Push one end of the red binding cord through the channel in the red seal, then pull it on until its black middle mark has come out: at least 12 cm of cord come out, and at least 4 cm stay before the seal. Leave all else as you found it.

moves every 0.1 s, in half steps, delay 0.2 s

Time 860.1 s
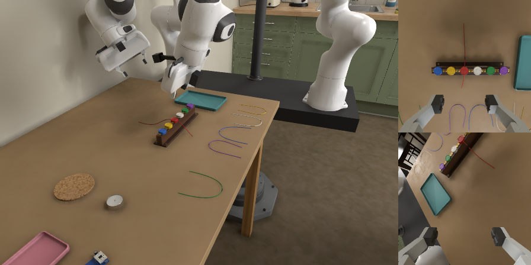C532 R437582508553577465416542466080e471468597 L482581449469594515543500590061e586489508

hold
hold
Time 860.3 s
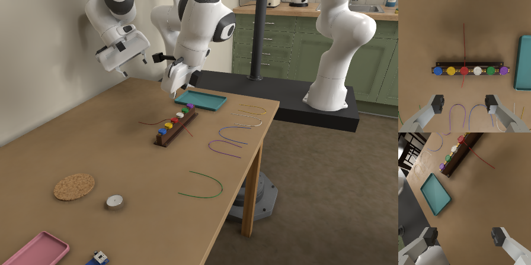C532 R437582508553577465416542466080e471468597 L482581449469594515543500590061e586489508

hold
hold
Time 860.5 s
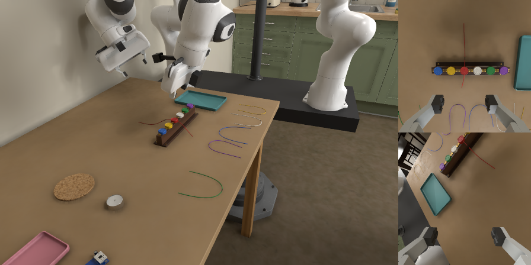C532 R437582508553577465416542466080e471468597 L482581449469594515543500590061e586489508

hold
hold
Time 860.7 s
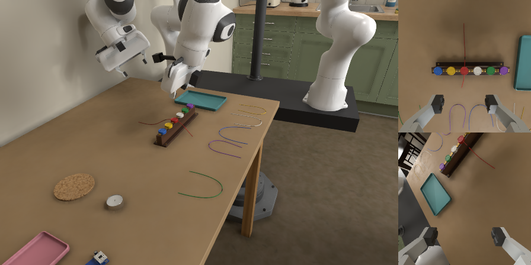C532 R437582508553577465416542466080e471468597 L482581449469594515543500590061e586489508

done
